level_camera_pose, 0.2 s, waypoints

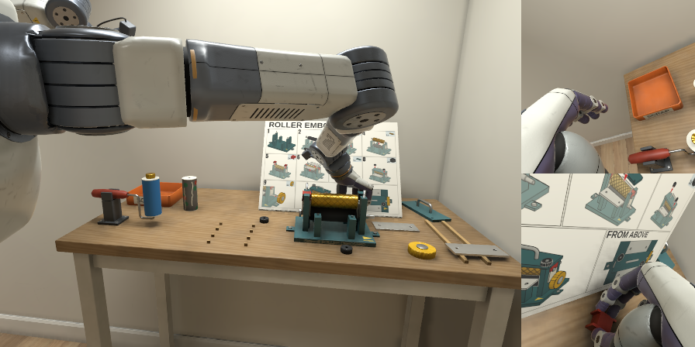R 255 313 813, 3 100 -4, 85 0 52, 17, tips 15 30 124, 24 61 126, 7 62 125, -10 40 65, -21 39 58. L -376 29 760, 0 100 0, 16 0 -99, 96, tips 15 12 123, 21 -106 124, 4 -106 125, -13 -107 122, -28 -104 102. Base. Camera 335, 0 24 97, 100 -1 0
R564578453503600496585500552017t500500500i500500500m500500500r500500500l500500500 L406507440500600500516500401096t500500500i500500500m500500500r500500500l500500500 B500500500

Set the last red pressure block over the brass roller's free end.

R564578453503600496585500552001t502521493i499490496m499492496r500500497l501500497
